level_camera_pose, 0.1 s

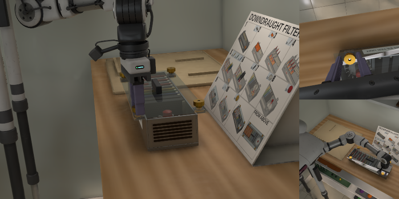R -47 332 989, 0 100 0, -23 0 97, 34. Base. Camera 1232, -2 30 95, 100 6 0
R488583497500600500477500597034 B500500500

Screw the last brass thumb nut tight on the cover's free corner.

R488583497500600500430501571034
